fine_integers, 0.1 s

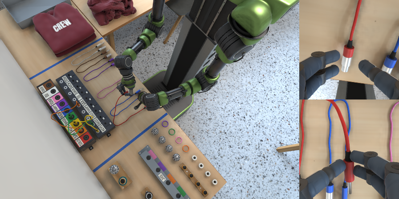R 435 -43 866, 28 2 -96, 12 -99 1, 7, tips 0 -13 144, 12 10 146, -12 11 146. L 363 83 812, -14 4 -99, 4 -100 -5, 26, tips 0 22 146, 12 -21 147, -12 -21 146. Base. Camera 696 354 2020, -29 -22 -93, -77 63 9
43547,-4311,86627,-30998,-1960,-4419,657,0,-1319,14365,1151,951,14588,-1152,1146,14569,36270,8283,81180,-30907,-608,2152,2573,0,2195,14561,1151,-2091,14657,-1152,-2085,14646,0,0,0

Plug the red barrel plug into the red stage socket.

43535,-4308,86571,-30976,-1952,-4419,0,0,296,13654,1151,-477,13967,-1152,-429,13875,36249,8375,80330,-30985,-329,2165,2588,0,2174,14555,1151,-2102,14651,-1152,-2064,14640,2,9,3
